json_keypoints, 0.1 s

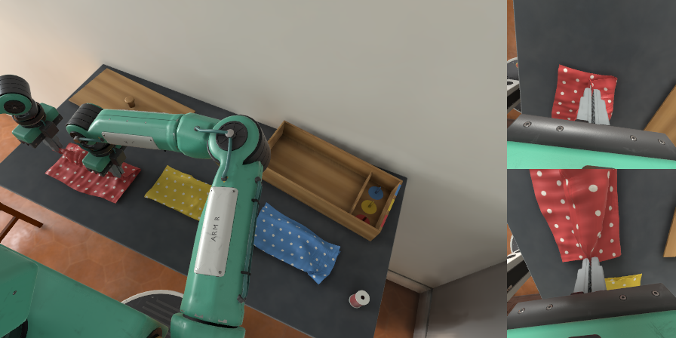R 434 206 920, -1 1 -100, 100 1 0, 2. L 435 416 921, 1 0 -100, 100 1 1, 2. Base. Camera 144 -285 1706, 49 16 -85, 38 -92 5
{"right": {"points": [434.9, 205.4, 1040.3, 423.3, 205.9, 920.4, 445.3, 206.1, 920.3]}, "left": {"points": [433.9, 415.5, 1041.4, 446.1, 416.1, 921.5, 424.0, 415.9, 921.3]}, "base": [0.0, 0.0, 0.000]}

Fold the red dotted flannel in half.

{"right": {"points": [404.5, 204.6, 1013.9, 393.7, 204.7, 894.0, 413.7, 205.1, 893.8]}, "left": {"points": [403.7, 415.3, 1014.6, 414.4, 415.6, 894.6, 394.4, 415.4, 894.5]}, "base": [0.1, 0.0, 0.000]}
